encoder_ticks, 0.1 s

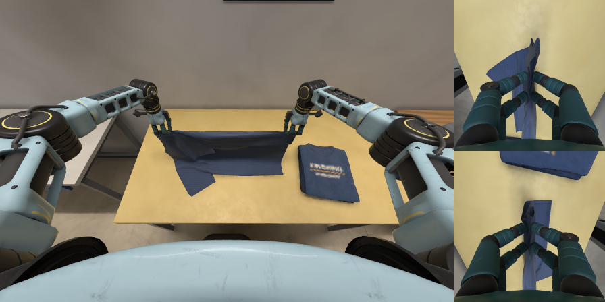R joints 75 36 -89 56 85 -77 -160, 588 -301 275, -1 0 -100, -100 0 1, 2, tips 18 -9 129, 19 9 129, -19 8 129, -19 -10 129. L joints 81 35 -101 55 -87 73 21, 591 291 275, -1 0 -100, 100 0 -1, 2, tips 19 10 129, 19 -8 128, -19 -8 129, -19 8 129. Torso joints 944. Base. Head 0 57. Camera 126 0 830, 54 0 -84, 0 -100 0
2902,2462,1030,2684,3013,1176,227,2,18,-9,129,19,9,129,-19,8,129,-19,-10,129,2965,2443,904,2679,1058,2874,2284,2,19,10,129,19,-8,128,-19,-8,129,-19,8,129,944,0,0,2048,2047,2700

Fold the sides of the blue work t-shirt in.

2892,2422,1033,2612,3013,1190,195,0,18,16,113,19,-26,102,-19,-28,101,-19,27,101,2948,2405,907,2609,1062,2863,2254,0,19,-15,113,19,27,102,-19,27,102,-19,-27,102,944,0,0,2048,2046,2700
